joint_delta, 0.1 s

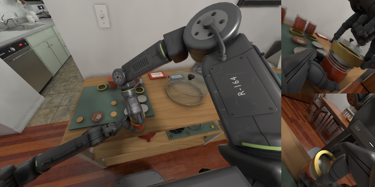R joints 123 5 -134 96 154 -81 -143, 378 -46 880, 0 0 -100, -96 -27 0, 68, tips 13 1 105, 20 81 106, 5 81 105, -8 35 47, -18 35 43. L joints 34 46 -72 121 29 -11 97, 377 -43 808, -25 -93 -29, -97 26 0, 65, tips 13 -2 105, 18 -82 106, 3 -78 105, -11 -78 103, -23 -77 91. Torso joints 608. Base. Head -11 45. Camera 132 -15 1281, 69 -14 -71, -19 -98 0

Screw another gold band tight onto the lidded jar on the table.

R493498499496497503500485t502535497i498481501m500481498r500500500l500500500 L502500498499502501500485t501464494i499513502m500513499r500504500l500500500 B500500500
